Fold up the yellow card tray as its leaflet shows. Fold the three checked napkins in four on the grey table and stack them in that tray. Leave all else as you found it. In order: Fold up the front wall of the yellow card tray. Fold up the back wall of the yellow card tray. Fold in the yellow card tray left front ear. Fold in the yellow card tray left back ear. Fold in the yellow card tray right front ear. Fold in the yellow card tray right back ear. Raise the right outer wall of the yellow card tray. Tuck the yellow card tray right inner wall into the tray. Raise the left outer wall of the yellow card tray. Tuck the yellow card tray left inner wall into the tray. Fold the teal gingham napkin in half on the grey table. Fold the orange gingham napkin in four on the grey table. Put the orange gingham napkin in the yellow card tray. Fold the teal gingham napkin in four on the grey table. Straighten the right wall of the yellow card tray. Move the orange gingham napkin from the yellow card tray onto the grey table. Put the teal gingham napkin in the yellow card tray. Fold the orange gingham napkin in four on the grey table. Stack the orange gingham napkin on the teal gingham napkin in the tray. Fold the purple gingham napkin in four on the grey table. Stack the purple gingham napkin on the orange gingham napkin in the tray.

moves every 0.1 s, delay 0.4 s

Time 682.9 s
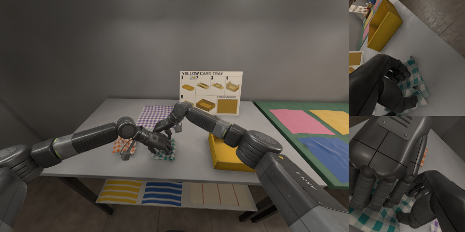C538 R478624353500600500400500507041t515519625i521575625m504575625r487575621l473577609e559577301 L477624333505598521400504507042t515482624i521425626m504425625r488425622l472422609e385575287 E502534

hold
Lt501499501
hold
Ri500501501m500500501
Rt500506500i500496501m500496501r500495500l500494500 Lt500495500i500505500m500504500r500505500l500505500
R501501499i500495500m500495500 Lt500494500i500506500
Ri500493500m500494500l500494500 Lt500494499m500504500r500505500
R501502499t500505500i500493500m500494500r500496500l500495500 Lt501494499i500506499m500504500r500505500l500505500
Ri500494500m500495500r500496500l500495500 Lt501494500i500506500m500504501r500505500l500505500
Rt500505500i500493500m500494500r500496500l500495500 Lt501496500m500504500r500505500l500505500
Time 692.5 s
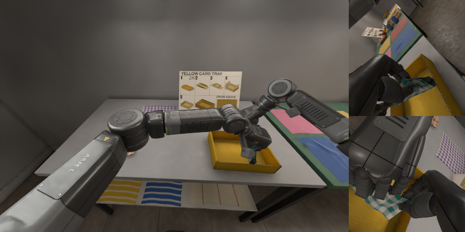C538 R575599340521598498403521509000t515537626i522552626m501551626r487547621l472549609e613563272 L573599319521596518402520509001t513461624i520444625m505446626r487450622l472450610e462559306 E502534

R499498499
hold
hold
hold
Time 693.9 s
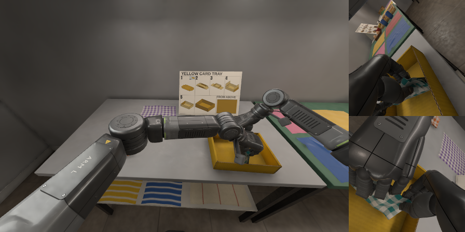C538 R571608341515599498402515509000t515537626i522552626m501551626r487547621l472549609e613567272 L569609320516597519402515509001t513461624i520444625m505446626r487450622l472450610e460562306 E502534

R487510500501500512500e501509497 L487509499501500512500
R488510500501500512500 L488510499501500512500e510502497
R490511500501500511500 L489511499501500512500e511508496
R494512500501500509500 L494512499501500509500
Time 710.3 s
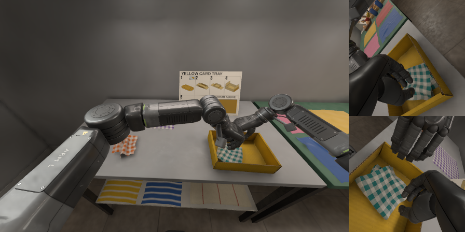C538 R571609340501600500400501509016t515532625i521562625m504562625r488563622l473564609e615570268 L547599323501599516400500509008t515464624i521442625m504442625r487441622l472439609e447555309 E502534

R491486498 L474492506
R493488498 L479494504
R494491498 L484495504
L491497501
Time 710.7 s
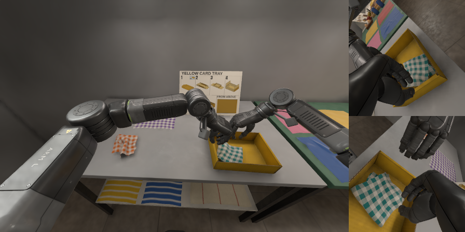C538 R568603339501600500400501509016t515532625i521562625m504562625r488563622l473564609e615569269 L536596327501599515400500509008t515465624i521442625m504442625r487441622l472439609e437553309 E502534

R498498499
L499499499
hold
hold
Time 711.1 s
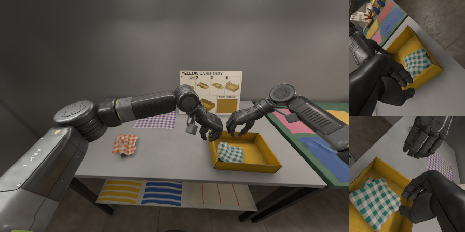C538 R565599339500600500400500510016t515532625i521562625m504562625r488563622l473564609e615567270 L529594329501599514400500509008t515465624i521442625m504442625r487441622l472439609e429554309 E502534

B500496500
B500485500
B500471500
B500462499
B500461499
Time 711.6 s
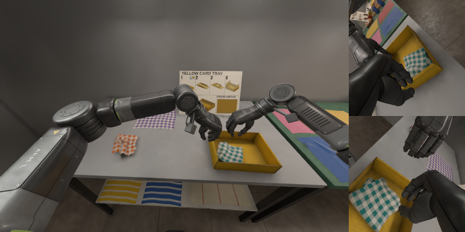C538 R565599339500600500400500510016t515532625i521562625m504562625r488563622l473564609e615567270 L528594329501599514400500509008t515465624i521442625m504442625r487441622l472439609e429554309 E502534

B500470499
B500485500
hold
R490496499500499499500
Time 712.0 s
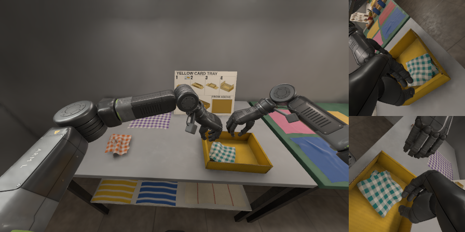C538 R566599339501600500400501510016t515532624i521562625m504562625r488563622l473564609e616567270 L529594329502599514400500509008t515465624i521442625m504442625r487441622l472439609e431554309 E502534

hold
R504500499
hold
hold
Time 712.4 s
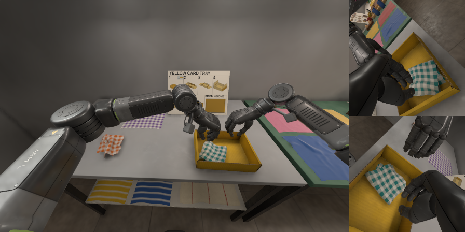C538 R564599339500600500400500509016t515532625i521562625m504562625r488563622l473564609e614567270 L527594329501599514400500509008t515465624i521442625m504442625r487441622l472439609e427554309 E502534

hold
hold
hold
hold
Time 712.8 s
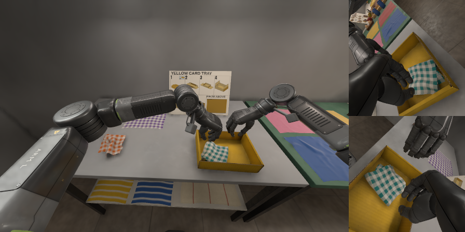C538 R565599339500600500400500509016t515532625i521562625m504562625r488563622l473564609e614567270 L529594329501599514400500509008t515465624i521442625m504442625r487441622l472439609e429554309 E502534

R498501499t500495500i500504500m500505500r500505500l500505500 L504500497501500500500t500506500i500494500m500494500r500495500l500494500
R497502498500500501500t500492500i500507500m500508500r500508500l500508500 L509500495t500511500i500489500m500489500r500491499l500491500
R494504497500501502500 L515501492502501500500t500511500i500489500m500489500r500491499l500490500
R492506497501501503500i500504500 L518502491503501500500t500507500r500493500l500493500
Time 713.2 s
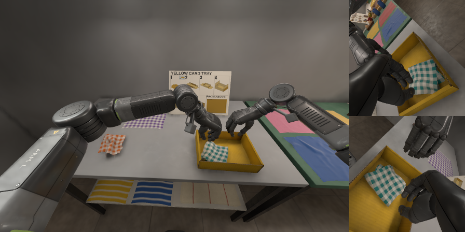C538 R565599339500600500400500509016t515532625i521562625m504562625r488563622l473564609e615567270 L528594329501599514400500509008t515465624i521442625m504442625r487441622l472439609e429554309 E502534

R491508497501501503500m500501500 L522503489504501499500
R492509497501501503500 L524503489504500499500
R493510498 L524504489504501499500
R495511498500500501500 L523506490504501500500
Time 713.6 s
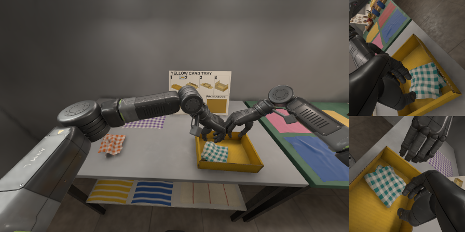C538 R564601338499600500400499510030t515525625i521569625m504570625r487570622l473572610e615568270 L533595327501599516400500510029t515475624i521432625m504431625r487432621l472430609e432553309 E502534

R496511498 L522510491e522501499
R498512498 L520513492e520503498
R499512499 L517517494e518508498
R499512499 L514520495e515511498
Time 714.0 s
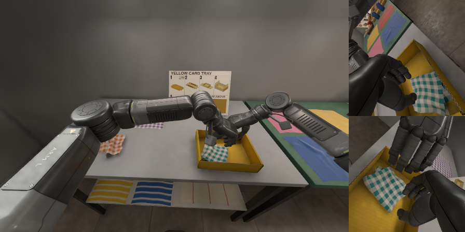C538 R561605338495600501401495511031t515524624i521570625m504570625r487571622l473572609e615571268 L542596323502598521401500511032t515476624i521430625m504430625r487430622l472428609e439553309 E502534

R499513498 L509524497
R499511499 L505524498
R499511499 L501524499
R499510498 L500523498
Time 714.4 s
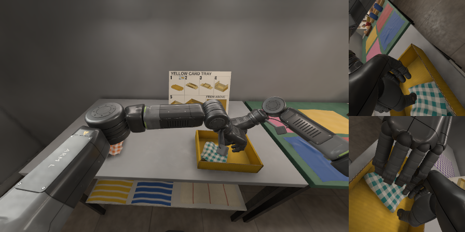C538 R560610338495600501401495510031t515524624i521570625m504570625r487571622l473572609e615573268 L550602321502597523401500511032t515476624i521430625m504430625r487430622l472427609e447555309 E502534

R499508498 L499518499
R499505499 L499513499
R499503499 L499506499
hold
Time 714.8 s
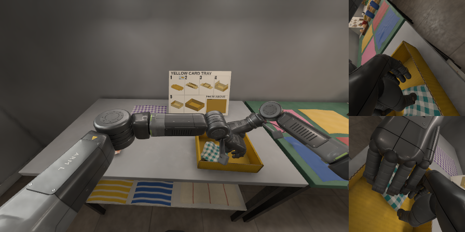C538 R560615338495600500401495510031t515524624i521570625m504570625r487571622l473572609e615575267 L553612320502597522401499511032t515476624i521430625m504430625r487430622l472427609e450560308 E502534

hold
hold
R499501499 L499502499
R499507499 L499508500
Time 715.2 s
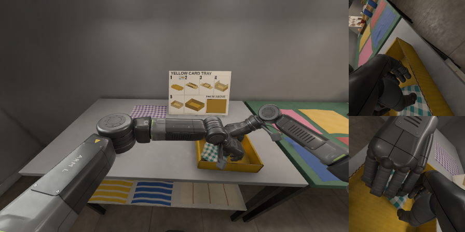C538 R560618337495600500401495510031t515524624i521570625m504570625r487571622l473572609e615576267 L553618320502597523401500511032t515476624i521430625m504430625r487430622l472427609e451564308 E502534

R499513499 L499513500
R499515499 L499514500
R499510499 L499511499
R499501499 L499507499
hold
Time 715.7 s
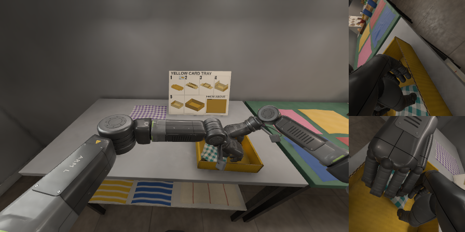C538 R560620337495600500401495510031t515524624i521570625m504570625r487571622l473572609e615576267 L553620320502597523401500511032t515476624i521430625m504430625r487430622l472427609e451565308 E502534

R499497500
R499501500 Li500499501
hold
R499502499
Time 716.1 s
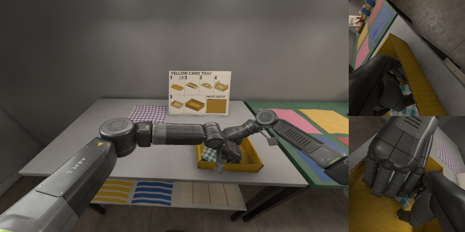C538 R560623337495600500401495510031t515524624i521570625m504570625r487571622l473572609e614578267 L553624320502597523401500511031t515476624i521431625m504430625r487430622l472427609e451568308 E502534

R499501499
R499501499
hold
Li500498501
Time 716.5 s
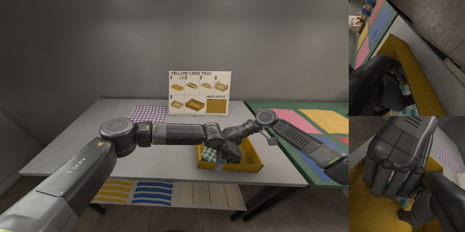C538 R560624338495600500401495510031t515524624i521570625m504570625r487571622l473572609e614578267 L553624321503597523401500511031t515477624i521431625m504430625r487430622l472427609e451568308 E502534

hold
Lt501499501i500497501
L498502500500500500500
R499501499500500499500 L498502500500499498500i501497500
R498502499500500497500 L498502500499499496500
Rt501499500 L498502500t501500500i501497500
L498502500500500498500i500500499
Li499501500
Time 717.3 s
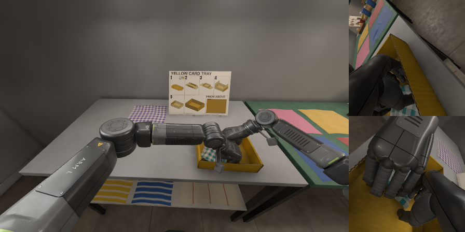C538 R560624338495600501401495510031t515524624i521570625m504570625r487571622l473572609e614578267 L553624321503597522401501511031t515476625i521431626m504430625r487430622l472427609e451568308 E502534

Lt502500499i499502500
hold
hold
Ri500501500 Lt502500500
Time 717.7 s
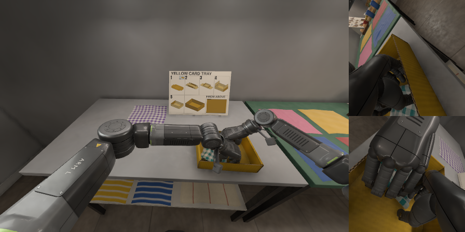C538 R560624338498600501401498510031t515523624i521569625m504570625r487571622l473572609e614578268 L553624321506597522401504510032t514476625i522428625m504430625r487430622l472427609e449569308 E502534

R499501499t500505500i500496500m500495500r500494500l500495500 Lt501497501i500505500m500505500r500505500l501505500
R498501499 L497502500
R497501499i500496500m500495500r500494500l500495500 L496502500t500496500i500506500m500505500r500506500l500505500
R497501500t500505500i500495500m500495500r500494500l500495500 L495502500t501494500i500506500m500505500r500506500l500505500
R497501500499500499500t500504500m500495500r500494500l500495500 L495502500i500506500m500505500r500505500l500505500
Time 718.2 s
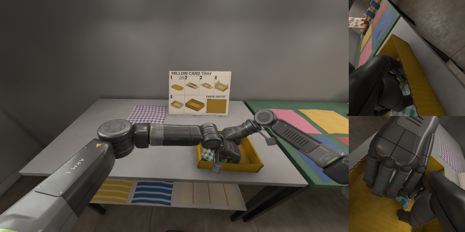C538 R560624338498600501401497510031t515523624i521569625m504570625r487571622l473572609e614578267 L553624321507597522401504510031t515476624i521430625m504430625r487430622l472427609e449569308 E502534

R497501499t500505500i500495500m500495500r500494500l500494500 Lt501496500i500506500m500505500r500506500l500505500
R497501499t500505500i500495500m500495500r500494500l500494500 L496502500t501495500i500506500m500505500r500506500l500505500
R497502499t500505500i500495500m500495500r500494500l500494500 L496502500t500495500i500506500m500505500r500506500l500505500
R497502499t499505500i500495500m500495500r500494500l500494500 L495502500499500500500t500495500i500508499m500506500r500506500l500505500
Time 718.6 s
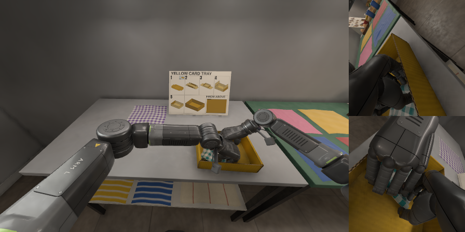C538 R559624338497600501401497510020t515529624i521564625m504563625r487562622l473565610e614578268 L552624321507597522401504510019t514472624i521438626m504437625r487438622l472435609e448569308 E502534

R497502499t499505500i500494500m500495500r500494500l500494500 L494502500t500495500i500509499m500506500r500506500l500505500
Rt499506500i500494500m500494500r500494500l500494500 Lt500495500i500510498m500506500r500506500l500505500
R499502499t499507499i500493499m500494499r500495499l500494500 L496503500500500500500t501494500i500509498m500506500r500506499l500505500
R499502499t499503499i500497499m500494499 Lt501493500m500507499l500505500
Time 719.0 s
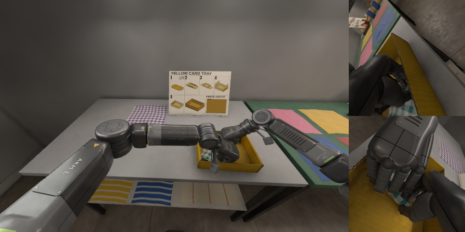C538 R558624338498600500401498510010t516534625i521559626m504558625r487555622l473558610e613578269 L552624321507597522401505510010t515467625i521442627m504443626r487445622l472441609e447570308 E502534

Rm500493499 Lt502494499i500504499m500504499l501505500
Rt500512496i499494498m501497498 Lt503481493i499512495m501507496
Rt502527490i499486495m501494496 Lt505468485i497520491m501511494
Rt504539481i498480491m501491494 Lt507459478i496525488m502514492
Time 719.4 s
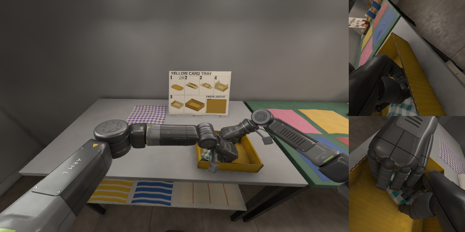C538 R557624338498600500401498510005t516535626i521555626m504554626r487548622l472550610e613578269 L551624321508597522401506510002t513464625i521448626m504448627r487452622l472447609e446570308 E502534

R500501499t504541479i498478490m501489494
Ri497479490 Li496522489
Li496522489m504513493
hold
